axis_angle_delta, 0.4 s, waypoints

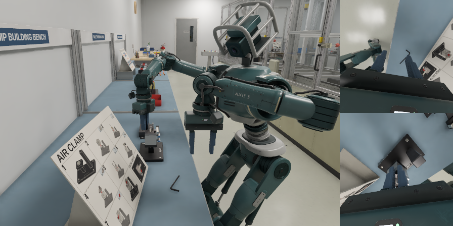R 499 -22 129, -1 0 -100, -71 -70 1, 8. L 382 358 180, 1 0 -100, 98 -21 1, 50. Base. Camera 661 1001 517, -25 -92 -30, -97 26 0

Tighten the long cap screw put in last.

right position: 0.0 0.1 0.0; rotation: 0.56 0.05 0.83 0.1; gripper: 2.3
left position: 0.0 0.0 0.0
base: 0.0 0.0 0.0
